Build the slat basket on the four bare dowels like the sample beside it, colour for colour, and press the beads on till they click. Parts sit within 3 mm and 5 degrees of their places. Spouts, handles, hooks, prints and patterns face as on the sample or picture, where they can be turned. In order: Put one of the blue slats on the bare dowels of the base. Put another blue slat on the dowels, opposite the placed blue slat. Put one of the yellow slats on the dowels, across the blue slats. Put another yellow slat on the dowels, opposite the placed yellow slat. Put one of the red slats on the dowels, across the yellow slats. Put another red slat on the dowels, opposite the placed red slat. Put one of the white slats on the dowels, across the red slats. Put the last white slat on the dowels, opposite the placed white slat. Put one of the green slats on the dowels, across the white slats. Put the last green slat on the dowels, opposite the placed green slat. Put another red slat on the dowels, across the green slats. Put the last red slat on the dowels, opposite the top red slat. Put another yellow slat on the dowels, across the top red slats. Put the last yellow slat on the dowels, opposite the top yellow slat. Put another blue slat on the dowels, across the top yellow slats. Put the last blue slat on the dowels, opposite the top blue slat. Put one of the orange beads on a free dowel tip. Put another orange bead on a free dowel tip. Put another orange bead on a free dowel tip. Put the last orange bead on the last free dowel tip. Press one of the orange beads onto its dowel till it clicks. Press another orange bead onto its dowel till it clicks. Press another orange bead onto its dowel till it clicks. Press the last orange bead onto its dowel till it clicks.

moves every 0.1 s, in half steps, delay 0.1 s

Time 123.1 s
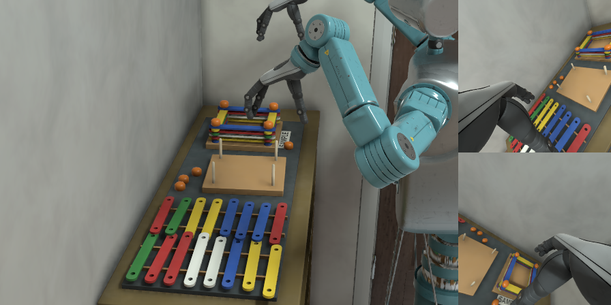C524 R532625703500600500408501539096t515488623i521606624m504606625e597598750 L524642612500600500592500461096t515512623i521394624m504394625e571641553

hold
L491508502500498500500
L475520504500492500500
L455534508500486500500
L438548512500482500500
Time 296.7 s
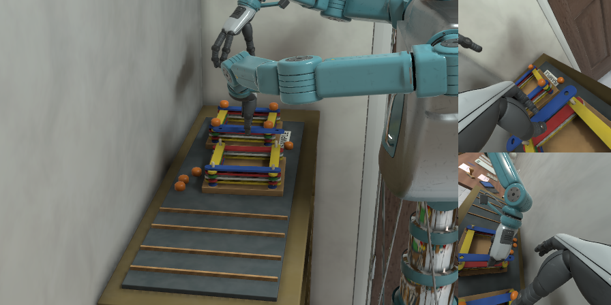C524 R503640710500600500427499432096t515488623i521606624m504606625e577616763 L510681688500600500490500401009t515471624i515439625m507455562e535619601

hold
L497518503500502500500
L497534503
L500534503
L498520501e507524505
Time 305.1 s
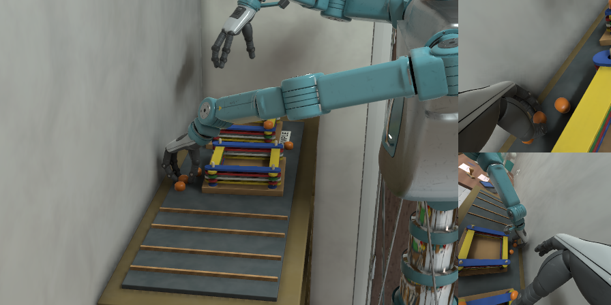C524 R503640710500600500427500432096t515488623i521606624m504606625e577616763 L468703662500600500591500459021t515473624i524436625m506436625e538628603

L512456498500504500500t500494499i499501500
L528438493500508500500t500494499i499503499m500504499
L547426488500514500500t500493498m499505498
L564426484499520498500t501492498i500504499
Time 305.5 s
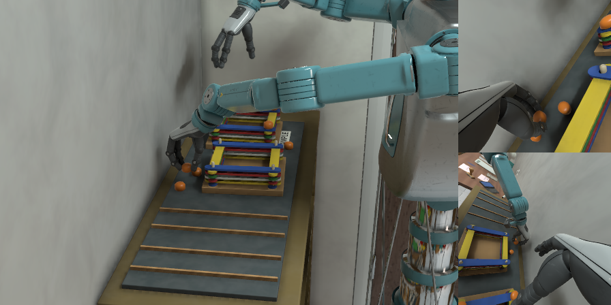C524 R503640710500600499427499432096t515488623i521606624m504606625e577616763 L474691661499600500589501454021t515472625i524436625m507436626e533619591

L579438483499524498500t501491498
L589454480499528498500t501490497i499504498m500505498
L598472478500530497500
L602486477500532497500t500489497i499505499m500506498
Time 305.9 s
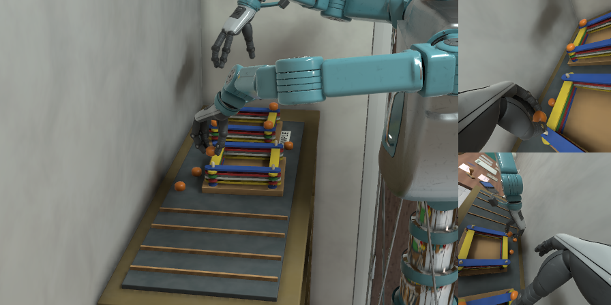C524 R503640710500600499427499432096t515488623i521606624m504606625e577616763 L492680656499600500578501437020t516471624i524436625m506437625e533611574

L605494477499532498500e511486437
L605496477499532498500e511484447
L599496479499532498500e512490454
L591496478500530497500e513494459
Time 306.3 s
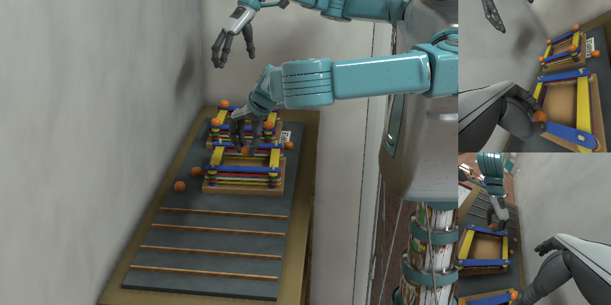C524 R503640710500600499427499432096t515488623i521606624m504606625e577616763 L513679651499600500562500421019t516471624i524436625m506437625e535608563

L571500484500522497500e509494472
L548504490499514498500
L526504497499508498500
L509502498500504500500
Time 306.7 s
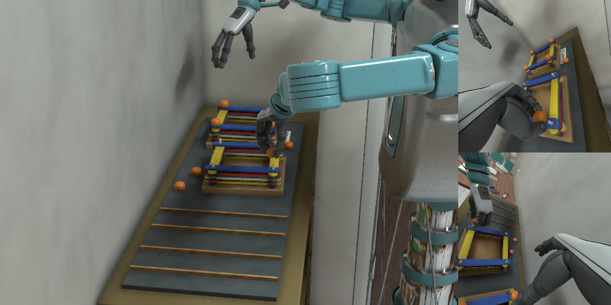C524 R503640710500600500427499432096t515488623i521606624m504606625e577616763 L525679649500600500552500414019t516471624i524436625m506437625e536608558

L502502499
hold
hold
L498510501
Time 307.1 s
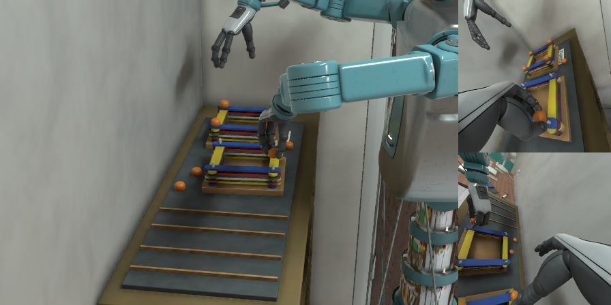C524 R503640710500600500427499432096t515488623i521606624m504606625e577616763 L525680648500600500551500414019t516471624i524436625m506437625e536608558

L498524501500500497500
L498528501
L500522500
L501518502
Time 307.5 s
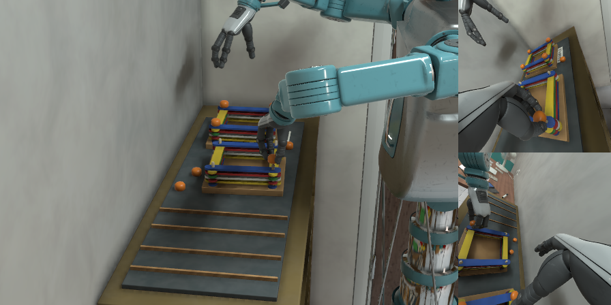C524 R503640710500600500427500432096t515488623i521606624m504606625e577616763 L525684649501600500551499414019t516471624i524436625m506437625e536611559

L500516500
L500514500
L500510500
hold
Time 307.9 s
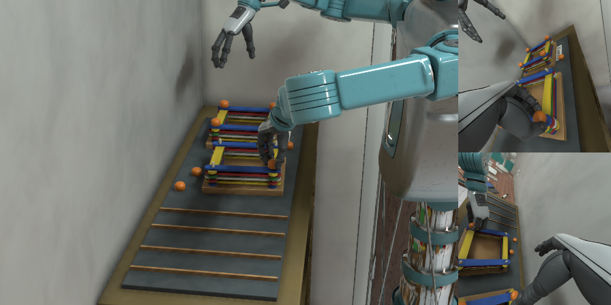C524 R503640710500600500427500432096t515488623i521606624m504606625e577616763 L525687649501600500551500414019t516471624i524436625m506437625e536614559

hold
Lt499493499i500504499m500504499
L500502500t500498500i500501500m500501500
Lt500501500i500499500m500499500
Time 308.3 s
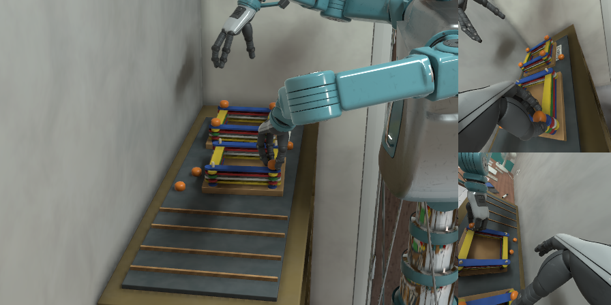C524 R503640710500600500427499432096t515488623i521606624m504606625e577616763 L525687649501600500551500414020t516472625i524436625m506437625e536614559

Li500498500m500498500
Lt500501500i500498500m500498500
Lt500502500i500497500m500497500
Lt500506500i500493500m500493500
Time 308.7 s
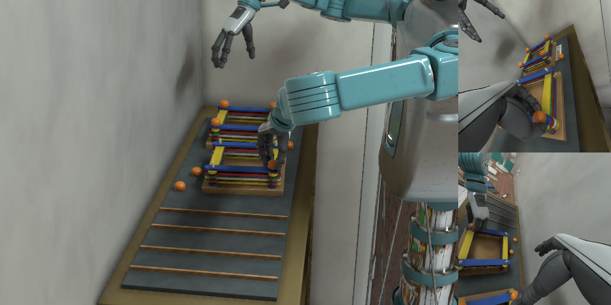C524 R503640710500600500427500432096t515488623i521606624m504606625e577616763 L525688649501600500551499414024t516473625i524434626m506434625e536614559

Lt500507500i500493500m500492500
hold
hold
hold
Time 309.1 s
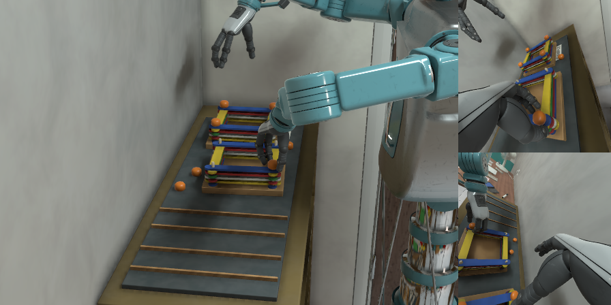C524 R503640710500600500427499432096t515488623i521606624m504606625e577616763 L525688649501600500551500414038t515480625i524427626m506426626e536614559

hold
L500494500
L497474500500498500500
L484460500500496500500
L446470503500488500500e496474508
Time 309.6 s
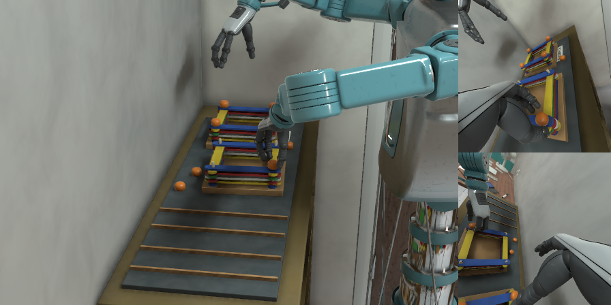C524 R503640710500600500427499432096t515488623i521606624m504606625e577616763 L524683649501600500552500415039t516480625i524427626m506426626e536611559

L404486505500480500500e492482525
L387498506500476500500e489492534
L384506506500474503500e489502540
L386512505500476503500
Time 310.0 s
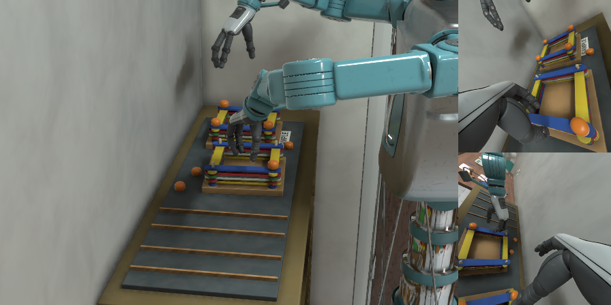C524 R503640710500600500427500432096t515488623i521606624m504606625e577616763 L501682650501600500566499425039t516480625i524427626m506426626e534609565

L387520503501476502500
L389530505501476502500
L394540506498476501500
L408550504498480501500
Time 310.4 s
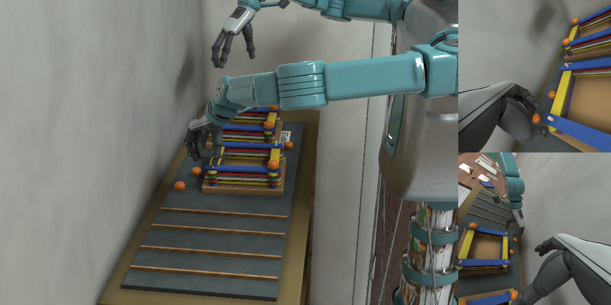C524 R503640710500600500427500432096t515488623i521606624m504606625e577616763 L478687652501600500578499437039t516480625i524427626m506426626e533615578

L428556504501484502500
L454550501500490503500
L476534502500494503500
L490518500
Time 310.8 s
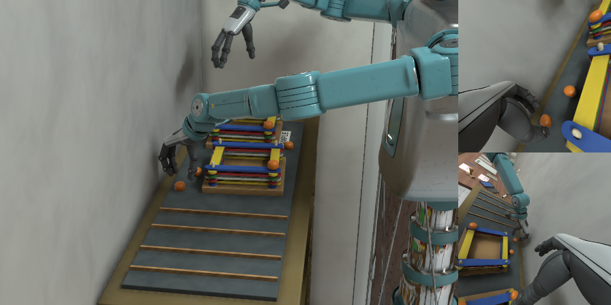C524 R503640710500600500427500432096t515488623i521606624m504606625e577616763 L467697652500600500583500444039t516480625i524427626m506426626e534624589

hold
L500502500
hold
L500506500t500496500i500504500m500504500
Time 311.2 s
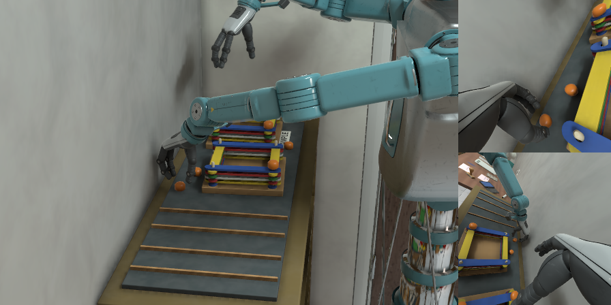C524 R503640710500600500427499432096t515488623i521606624m504606625e577616763 L467698652500600500583500444039t516480625i524427626m506426626e534625590

L498520501t500494500i500506500m500505500
L498534504i500506500m500505500
L500530503t499495500i500506500m500506500
L500516500t499495500i500506500m500505500
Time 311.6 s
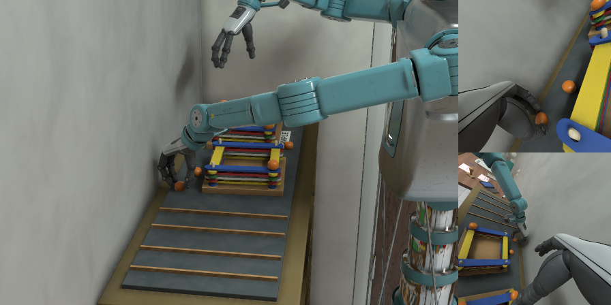C524 R503641710500600500427500432096t515488623i521606624m504606625e577616763 L467703653500600500583500444026t515474625i524433626m506432626e536629593

Lt500495500i500506500m500506500
Lt500495500i500506500m500506500
Lt500498499i499502499m500501499
Lt501494498i499503498m500502498
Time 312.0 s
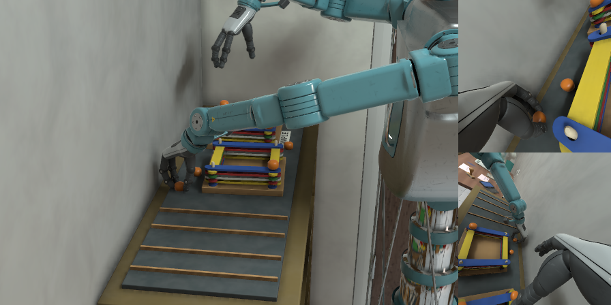C524 R503640710500600500427499432096t515488623i521606624m504606625e577616763 L467704653500600500583500444020t515473625i524438626m506437626e536629593

Lt501489497i499504498m500503498
L500498500t501488497m500504498
L500486500i499505499e495482497
L503470500500502500500m500505499
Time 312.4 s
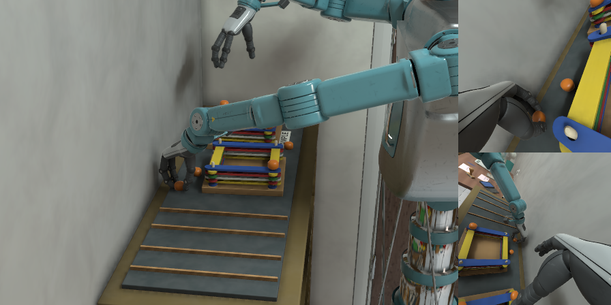C524 R503640710500600500427500432096t515488623i521606624m504606625e577616763 L467703653500600500583500444019t515470624i524437625m506436625e535628593

L518450501500506500500
L537436501500508500500m500505498
L552428501500512500500
L562430501499514498500
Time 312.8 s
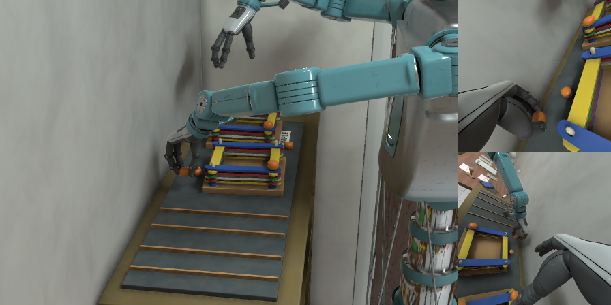C524 R503640710500600500427499432096t515488623i521606624m504606625e577616763 L473690653499600500579501439019t515470624i524438625m506436625e533617582

L567440503499516498500
L564454503502514499500e500460462
L548472502502512499500
L532488502499508498500
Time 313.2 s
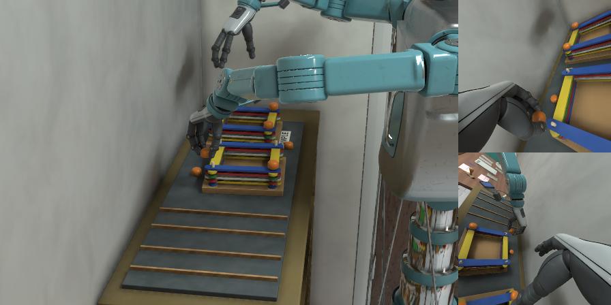C524 R503640710500600500427499432096t515488623i521606624m504606625e577616763 L486680653499600500573501432019t515470624i524438625m506436625e533609573

L516496500499504498500
hold
L500500500
hold
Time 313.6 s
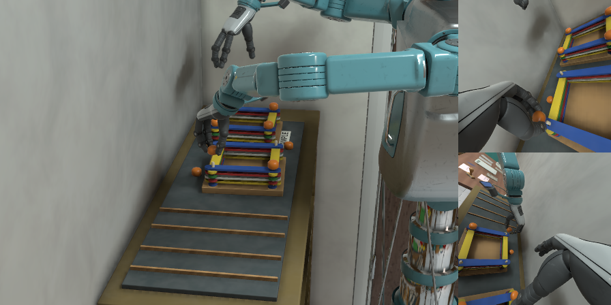C524 R503640710500600500427499432096t515488623i521606624m504606625e577616763 L488679653500600500572500430019t515470624i524438625m506436625e533608572

hold
L500504500
L500518500
L500532500
L498530501
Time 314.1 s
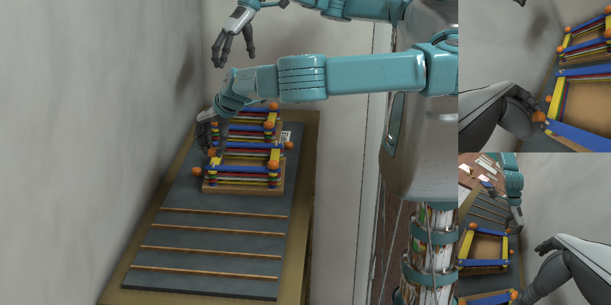C524 R503640710500600500427499432096t515488623i521606624m504606625e577616763 L488683653500600500572500430019t515470624i524438625m506436625e533610573

L500520500
L500514500
L500514500
L500512500
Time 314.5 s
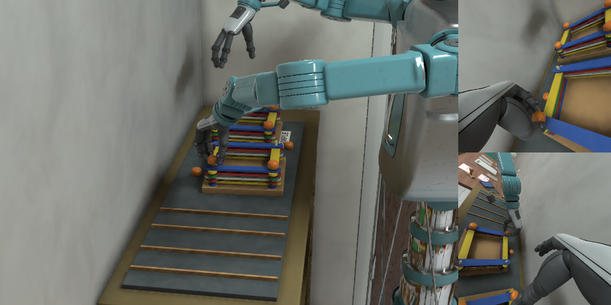C524 R503640710500600500427499432096t515488623i521606624m504606625e577616763 L488687653500600500572500430019t515470624i524438625m506436625e533613574

L500508500
L500504500
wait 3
Ri501500500 L500502500
Ri502500500m501500500
Rm502500500
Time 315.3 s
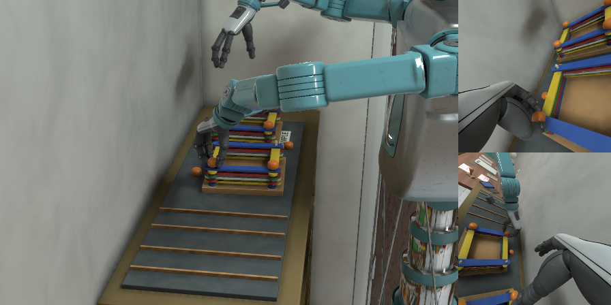C524 R503640710500600500427499432096t515488623i523605624m505606625e577616763 L488688653500600500572500430018t515470624i524438625m506436625e533613574

Ri502500500m502500500
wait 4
Rt500505501i500492501m500494500 Lt500495499i500503499m500502499
Rt500510501i500486501m500489500 Lt500499500i500501500m500501500
Rt500511501i500486501m500488500 Lt500501500i500499500m500499500
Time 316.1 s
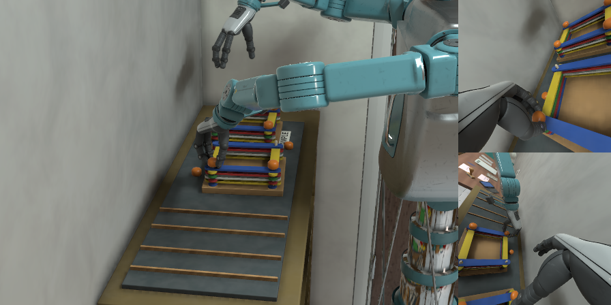C524 R503640710500600500427499432091t515493624i524597626m506601625e577616763 L488688653500600500572500430019t515471624i524438625m506436625e533613574

Rt500513500i500489500m500488500 Lt500502500i500498500m500498500
Rt500512500i500489500m500488500 Lt500502500i500497500m500497500
Rt500512500i500490500m500488500 Lt500503500i500497500m500497500
Rt500513500i500489500m500488500 Lt500506500i500492500m500494500
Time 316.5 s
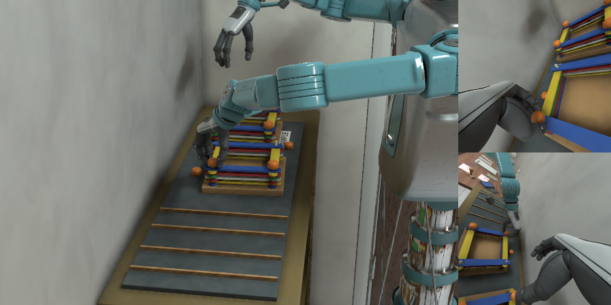C524 R503640710500600500427500432061t515508624i524583626m506586625e577616763 L488688653500600500572500430025t515474624i524435626m506433625e533614574

Rt500511500i500495500m500488500
Rt500509500i500495500m500495500
Rt500502500i500496500m500496500
Rt500502500
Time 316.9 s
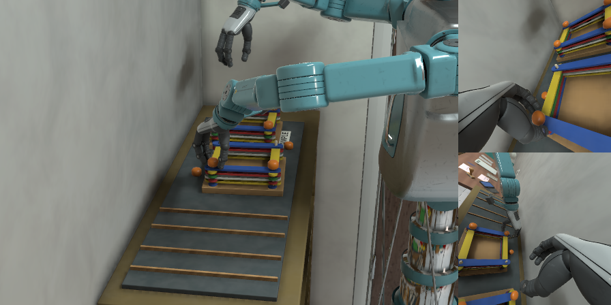C524 R503640710500600500427499432042t515519624i524575626m506576625e577616763 L488688653500600500572500430035t515479624i524428626m507428625e533614574

Rt500504499i500496499m500496499
Rt500501500i500500499m500499500
Ri500501500
R496508495 L499490498
R490520485500498500500 L499474498
